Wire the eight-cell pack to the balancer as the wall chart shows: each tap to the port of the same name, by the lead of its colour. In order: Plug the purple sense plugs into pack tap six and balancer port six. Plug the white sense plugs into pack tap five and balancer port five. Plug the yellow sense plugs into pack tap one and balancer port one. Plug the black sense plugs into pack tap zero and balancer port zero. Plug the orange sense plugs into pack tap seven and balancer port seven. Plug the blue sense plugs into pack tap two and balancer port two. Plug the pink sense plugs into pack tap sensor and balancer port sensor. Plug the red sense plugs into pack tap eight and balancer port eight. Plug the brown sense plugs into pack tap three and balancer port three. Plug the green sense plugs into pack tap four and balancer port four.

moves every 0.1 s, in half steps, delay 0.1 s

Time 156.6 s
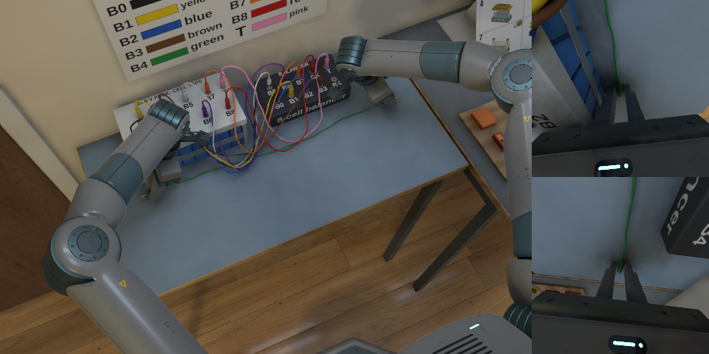C563 R574772437547587518464500593019e611685383 L426773374469594486541500409019e426683305

hold
R499498498
hold
L502498499
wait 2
R501488495502502503500 L504490495503498498500
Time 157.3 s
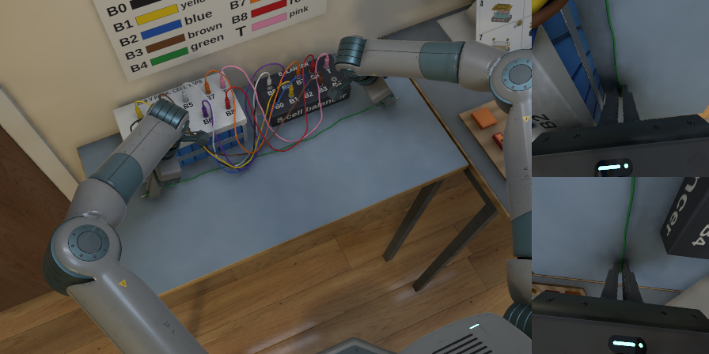C563 R574772437547587518464500593009e611685383 L426773374469594486541500409009e426683305

R501478490503506510500 L508476493507496496500
R497458483506510518500 L515454489516490491500
R493442476507516528500 L523434487524484486500
R487426473509522539500 L532412488534476478500e457458425
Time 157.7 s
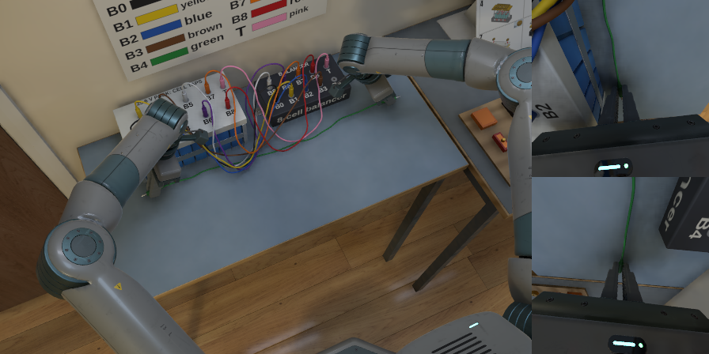C563 R574768436542589518468496595009e617681382 L428768374472596490545504411009e423679299

R480418473510528550500 L539394491544472472500e453452410
R473414474512532558500 L545380497551468468500
R468412477515536563500 L548372500553464465500
R467412480515538565500e604486463 L549368502557462463500
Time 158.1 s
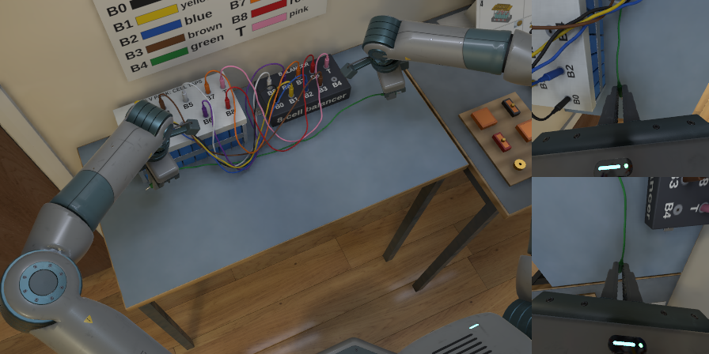C563 R570754432517597519487483598009e635676377 L434750373487598513561518422009e414670282

R465412483516538567500 L550368506557462463500
R461420488516538567500 L546376515559462462500
R455428498516538567500 L541390527559462462500e470498425
R446446515516538567500 L536416546559462462500
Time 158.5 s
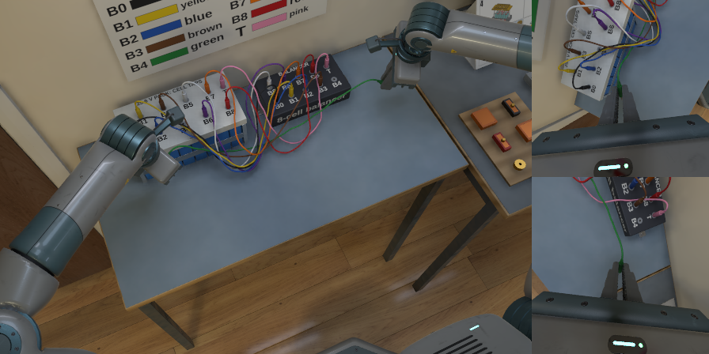C563 R564740429485595528518475595009e652675371 L442729375501590544581526447009e408668265

R438462529516536567500 L530442564558462464500
R432480542516536567500 L524470581558462464500
R429492553517536566500 L521486592558464464500
R431498556516536564500 L517496594556466465500
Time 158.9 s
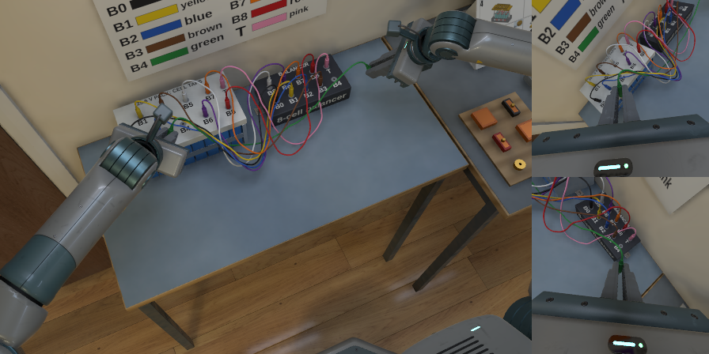C563 R553734435458580542548480586009e659682370 L447719386503569572595521476009e405672262

R431502553516534560500 L518502591554468466500
R441512546515528554500e490556522 L515510582549470469500
R450524538513524546500 L512524565541474474500
R466542524509516532500 L507540544531482482500
